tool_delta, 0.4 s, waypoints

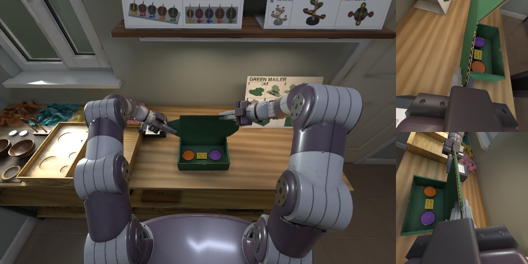R 110 501 509, -77 52 36, -1 -58 81, 7. L -123 620 529, 76 65 0, 0 0 -100, 7. Base. Head 0 50. Camera 752, 0 77 64, 100 0 0

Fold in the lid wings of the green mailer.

R493478505446501434493 L501500501499501498493 B500500500
